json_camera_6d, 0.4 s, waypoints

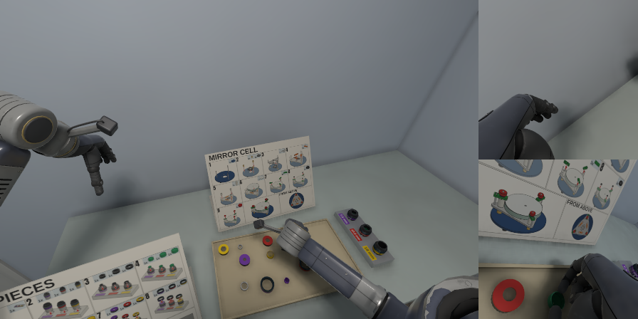R 170 293 751, 0 78 63, 41 -57 71, 9, tips 18 29 107, 18 63 108, 7 44 68, -9 41 61, -21 40 55. L -332 34 519, 0 78 63, 24 61 -76, 96, tips 15 12 123, 21 -106 124, 4 -106 125, -13 -107 122, -28 -104 102. Base. Camera 717, 0 -78 -63
{"right": {"position": [0.170, 0.293, 0.751], "rotation": [-0.914, -0.259, 0.313, 0.406, -0.575, 0.710], "gripper": 0.009, "thumb": [0.018, 0.029, 0.107], "index": [0.018, 0.063, 0.108], "middle": [0.007, 0.044, 0.068], "ring": [-0.009, 0.041, 0.061], "little": [-0.021, 0.040, 0.055]}, "left": {"position": [-0.332, 0.034, 0.519], "rotation": [0.971, -0.150, 0.186, 0.240, 0.609, -0.756], "gripper": 0.096, "thumb": [0.015, 0.012, 0.123], "index": [0.021, -0.106, 0.124], "middle": [0.004, -0.106, 0.125], "ring": [-0.013, -0.107, 0.122], "little": [-0.028, -0.104, 0.102]}, "base": [0.000, 0.000, 0.000]}

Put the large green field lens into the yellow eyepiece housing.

{"right": {"position": [0.186, 0.256, 0.718], "rotation": [-0.892, -0.289, 0.347, 0.452, -0.561, 0.694], "gripper": 0.006, "thumb": [0.017, 0.030, 0.105], "index": [0.018, 0.060, 0.107], "middle": [0.007, 0.044, 0.069], "ring": [-0.010, 0.041, 0.061], "little": [-0.021, 0.040, 0.055]}, "left": {"position": [-0.332, 0.034, 0.519], "rotation": [0.971, -0.150, 0.187, 0.239, 0.610, -0.756], "gripper": 0.096, "thumb": [0.015, 0.012, 0.123], "index": [0.021, -0.106, 0.124], "middle": [0.004, -0.106, 0.125], "ring": [-0.013, -0.107, 0.122], "little": [-0.028, -0.104, 0.102]}, "base": [0.000, 0.000, 0.000]}
